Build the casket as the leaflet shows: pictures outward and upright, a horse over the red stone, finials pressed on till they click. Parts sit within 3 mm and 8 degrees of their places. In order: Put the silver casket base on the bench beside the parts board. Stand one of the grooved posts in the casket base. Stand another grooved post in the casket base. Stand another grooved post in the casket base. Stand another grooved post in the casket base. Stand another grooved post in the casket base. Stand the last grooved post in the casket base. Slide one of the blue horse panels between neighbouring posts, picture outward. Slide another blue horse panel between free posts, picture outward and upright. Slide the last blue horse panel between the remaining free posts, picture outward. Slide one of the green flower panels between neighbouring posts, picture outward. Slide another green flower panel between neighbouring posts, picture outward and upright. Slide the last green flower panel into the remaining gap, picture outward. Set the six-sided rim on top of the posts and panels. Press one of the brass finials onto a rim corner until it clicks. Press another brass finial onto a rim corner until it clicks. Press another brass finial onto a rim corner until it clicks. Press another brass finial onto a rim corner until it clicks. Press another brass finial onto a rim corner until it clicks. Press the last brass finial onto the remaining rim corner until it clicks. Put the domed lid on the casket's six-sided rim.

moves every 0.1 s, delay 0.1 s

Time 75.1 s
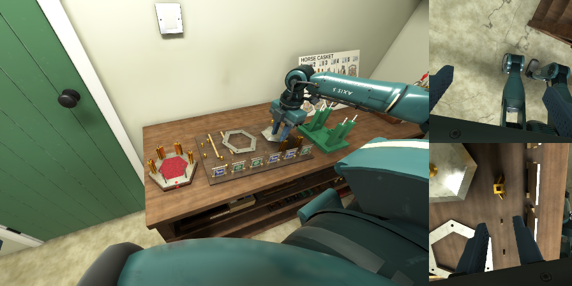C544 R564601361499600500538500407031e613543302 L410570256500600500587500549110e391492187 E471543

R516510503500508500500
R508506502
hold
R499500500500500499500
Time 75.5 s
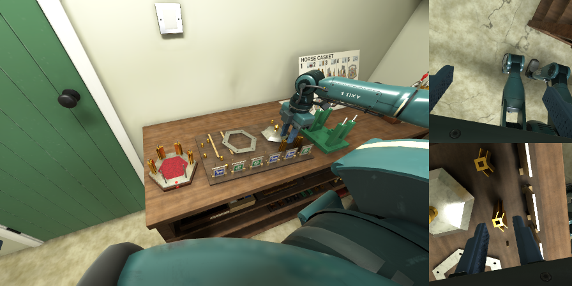C544 R570605362499600500528500404031e614543301 L410570256500600500587500549110e391492187 E471543

hold
hold
R500505500
R499510501500499500500
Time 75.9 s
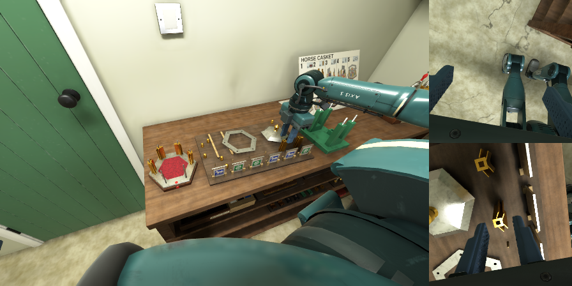C544 R570605362500600500528500404031e614543301 L411570256500600500587500549110e391492187 E471543

R499514501
R499516500
R500516500
R500514500
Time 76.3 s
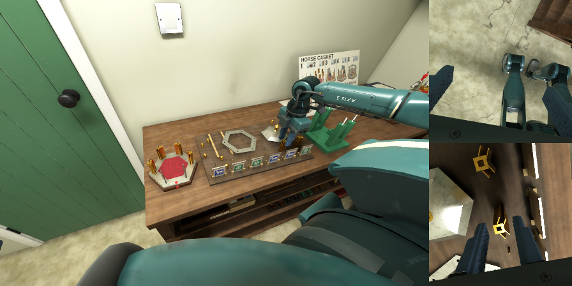C544 R569611362500600500529500404031e613543302 L411570256500600500587500549110e391492187 E471543

R500508500
hold
hold
R500500500500500500469
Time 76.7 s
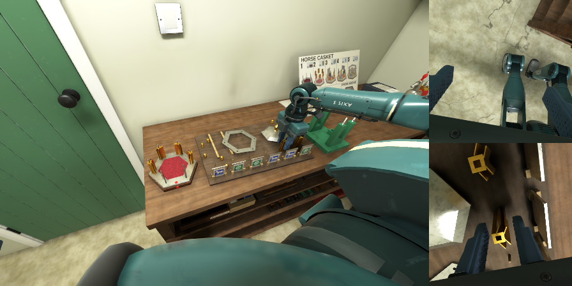C544 R569614362500600500529500404031e613543302 L411570256500600500587500549110e391492187 E471543

hold
hold
hold
hold
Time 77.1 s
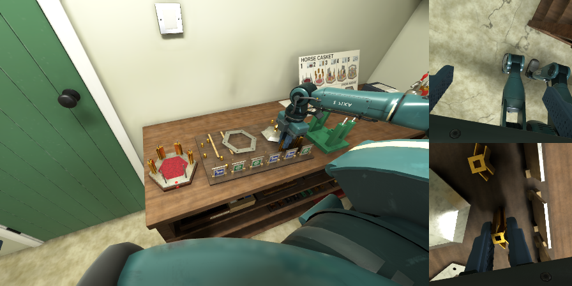C544 R569614362500600500529500404016e613543302 L411570256500600500587500549110e391492187 E471543

hold
R500490500
R498479499500498500500
R489471496500492500500
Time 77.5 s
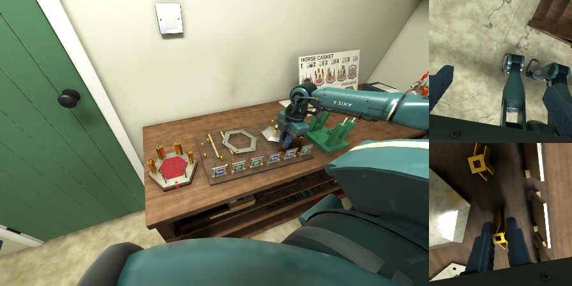C544 R569611362500600500529500404016e614543302 L410570256500600500587500549110e391492187 E471543

R478469492500485500500
R465472487500477500500
R456478483500470500500
R451483482500466500500
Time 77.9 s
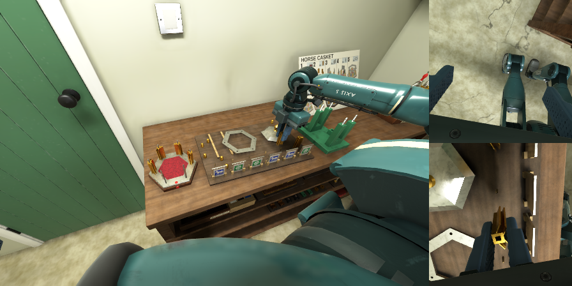C544 R556598357500600501558500418016e611543305 L410570256500600500587500549110e391492187 E471543

R449487482499465500500e482494523 Le500500499
R449489481499465500500
R449490481500465501500
R449493481500465501500
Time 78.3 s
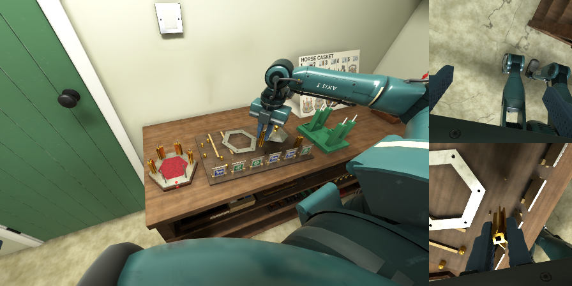C544 R535593349501600501590500457016e603540316 L411570256500600500587500549110e391492187 E471543

R449493481500465500500
R449494481499465500500
R449494481499465500500
R449495481500465500500e456493524
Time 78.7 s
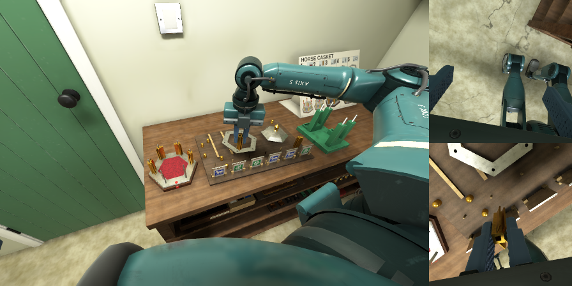C544 R513591341501600500600499507016e587539327 L411570256500600500587500549110e391492187 E471543

R449495481500465501500e454493521
R449496481500465501500e452494518
R449496481500465501500e451496515
R449496481500465500500e449496512
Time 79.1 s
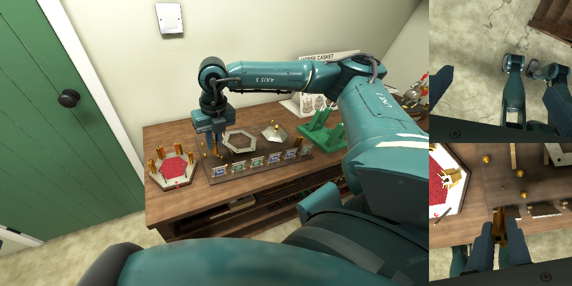C544 R492589333500600501583499556016e567536335 L410570256500600500587500549110e391492187 E471543

R450497481500465500500e448497508
R450498481500466500500e447497504
R452499482500467501500
R458500484500471501500
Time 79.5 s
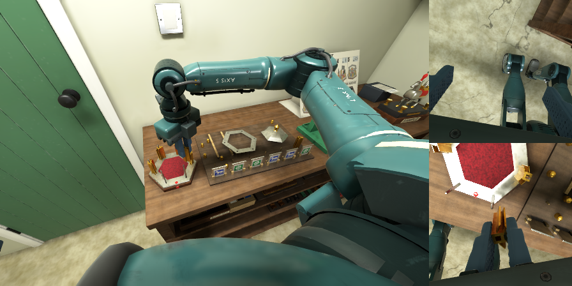C544 R474588326501600501551499586016e545535338 L411570256500600500587500549110e391492187 E471543

R465503487500476500500
R476505491500483500500
R484507495500489500500
R493505498500495501500
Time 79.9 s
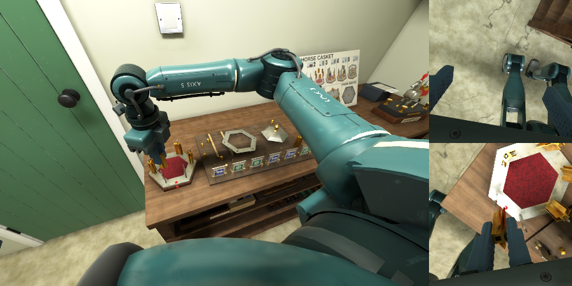C544 R461589321500600501522499598016e534536336 L411570256500600500587500549110e391492187 E471543

hold
R500499500
R500499500500500500500
hold
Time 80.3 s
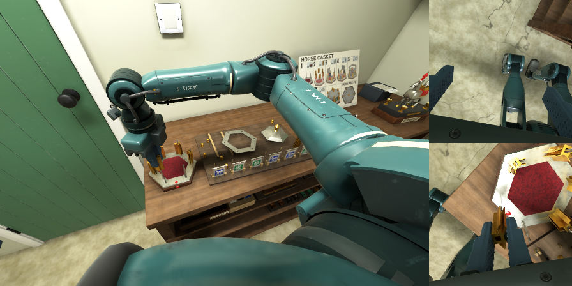C544 R459590321500600501519499598016e533536336 L410570256500600500587500549110e391492187 E471543

R500501501499499500500
R500503503499498500500
R500505503
R500506501
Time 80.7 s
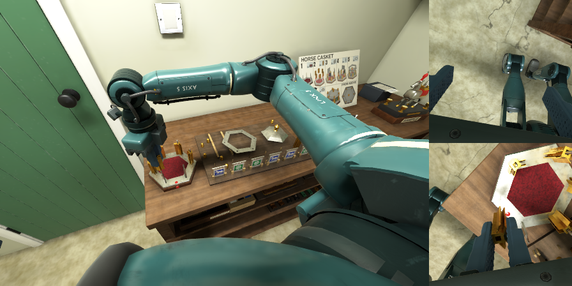C544 R459591321500600500517500599016e533537337 L411570256500600500587500549110e391492187 E471543

R500506499
R500505499
R500505500
R500505500
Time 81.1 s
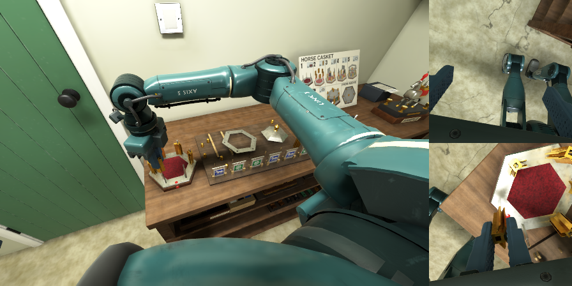C544 R459594321500600500517500599016e533538337 L411570256500600500587500549110e391492187 E471543

R500506500
R500506500
R500505500
R500505500
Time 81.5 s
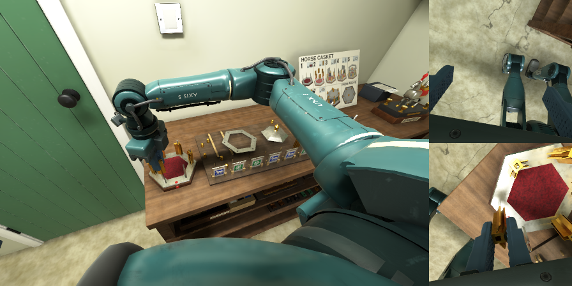C544 R459596321500600500517500599016e533540337 L411570256500600500587500549110e391492187 E471543

R500506500
R500506500
R500505500
R500505500
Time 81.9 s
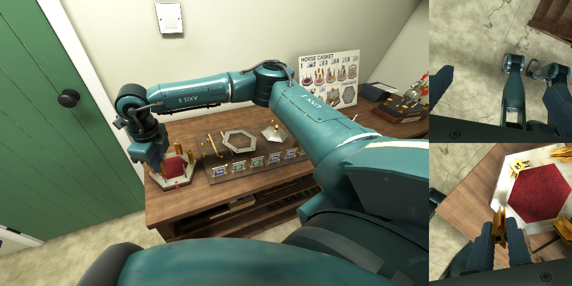C544 R459599321500600500517500599016e533541337 L411570256500600500587500549110e391492187 E471543

R500506500
R500506500
R500505500
R500505500
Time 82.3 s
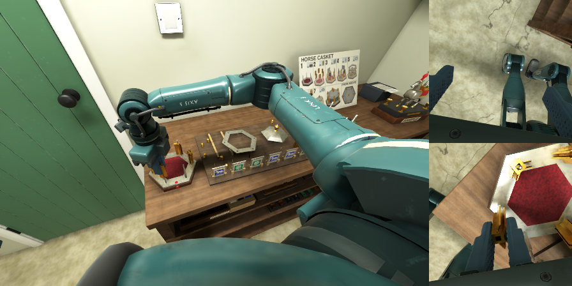C544 R459601321500600500517500599016e533542337 L411570256500600500587500549110e391492187 E471543

R500505500
R500506500
R500506500
R500506500
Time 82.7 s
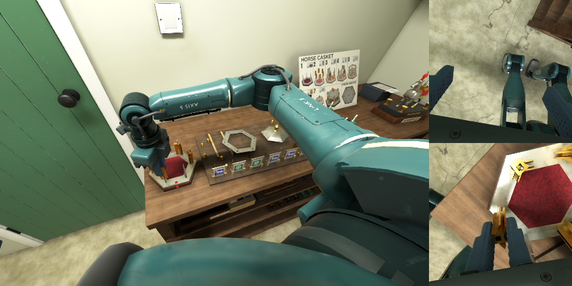C544 R459604321500600500517500599016e533543337 L411570256500600500587500549110e391492187 E471543

R500505500
R500505500
R500505500
R500506500
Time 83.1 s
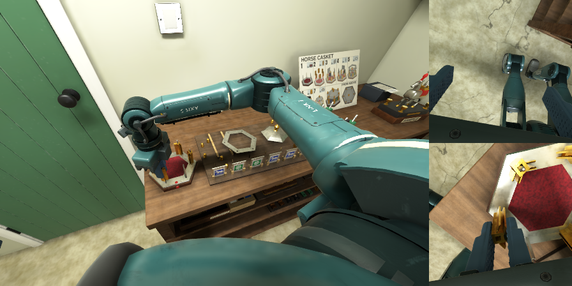C544 R459606321500600500517500599016e533544337 L411570256500600500587500549110e391492187 E471543

R500506500
R500505500
R500505500
R500505500
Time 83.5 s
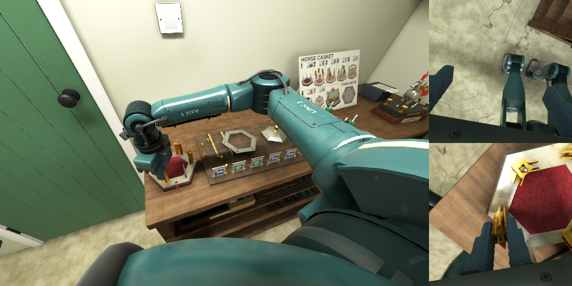C544 R459608321500600500517500599016e533546337 L411570256500600500587500549110e391492187 E471543

R500506500
R500505500
R500503500
hold
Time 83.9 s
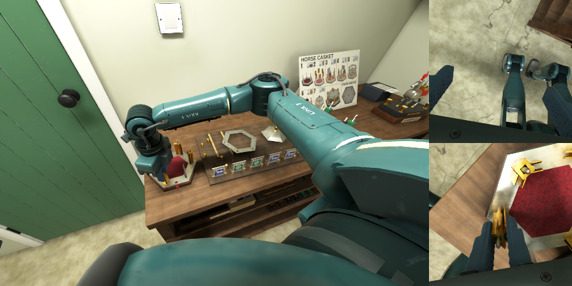C544 R459610321500600500517500599016e533547336 L411570256500600500587500549110e391492187 E471543

hold
R500500499500500500515
hold
R500500500
hold
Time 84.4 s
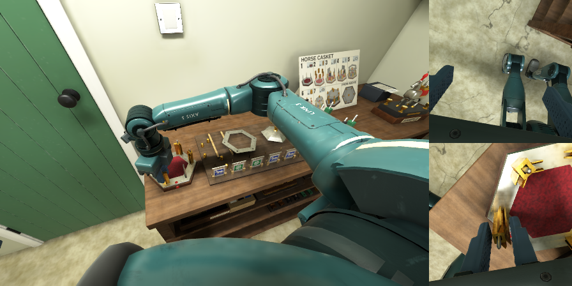C544 R459610321500600500517500599031e533547336 L411570256500600500587500549110e391492187 E471543

R500499500
R500490500
R500480500
R503470501500499500500
